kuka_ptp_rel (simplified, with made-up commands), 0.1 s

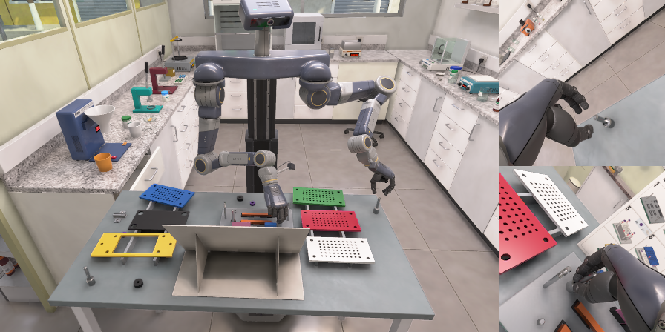R joints 12 11 -71 102 -16 -74 41, 375 70 58, 8 2 -100, 94 34 8, 0, tips 15 40 125, 23 53 124, 6 55 124, -10 43 56, -22 41 51. L joints 101 86 -125 120 34 -82 126, 254 481 102, 0 0 -100, 0 -100 0, 26, tips 15 -26 124, 23 -67 125, 6 -67 125, -10 -40 66, -21 -39 60. Torso joints 691. Base. Camera 1283 -4 854, -85 -4 -52, -3 100 -2

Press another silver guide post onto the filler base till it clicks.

R: PTP_REL {A1 -0.22, A2 0.19, A3 0.12, A4 0.93, A5 0.17, A6 -1.01, A7 -0.15}
L: PTP_REL {A1 0.08, A2 0.04, A3 -0.01, A4 0.10, A5 -0.03, A6 -0.01, A7 0.03}
L: GRIP(26.2)
